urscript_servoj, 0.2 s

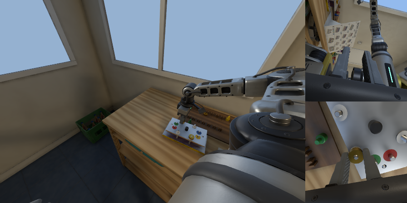R joints 69 95 -92 107 -95 67 1, 306 -482 867, 0 0 -100, -21 98 0, 25. L joints 103 52 -147 108 -159 -66 126, 302 102 1001, -32 -95 0, -1 0 100, 25. Torso joints 434. Base. Camera 105 -58 1322, 60 -54 -59, -67 -75 0
servoj([1.1974, 1.6614, -1.6071, 1.8631, -1.6603, 1.1705, 0.0098]) # right
rq_move(197) # right
servoj([1.7948, 0.9034, -2.5658, 1.8877, -2.7728, -1.1442, 2.2035]) # left
rq_move(198) # left
set_torso([0.434])
set_base([0.000, 0.000, 0.0000])

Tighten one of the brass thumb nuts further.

servoj([1.1731, 1.6651, -1.5891, 1.8668, -1.6603, 1.1636, 0.5155]) # right
rq_move(255) # right
servoj([1.7952, 0.9038, -2.5659, 1.8889, -2.7731, -1.1432, 2.2035]) # left
set_base([0.000, 0.000, 0.0002])
